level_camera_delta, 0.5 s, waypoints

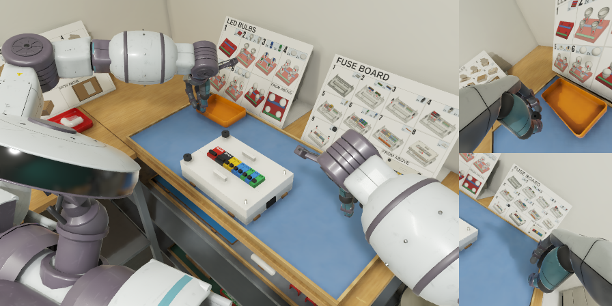R 246 663 579, 0 100 0, 72 0 70, 22, tips 21 37 153, 34 79 154, 9 79 155. L -143 718 1105, 0 100 0, 51 0 -86, 15, tips 21 -39 153, 34 -74 155, 9 -74 154. Camera 824, -4 65 76, 100 6 0

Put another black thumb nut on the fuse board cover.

R500500500500500500501t500499500i500500501m500500500 L561484314500541501485t502483495i499508498m500507497
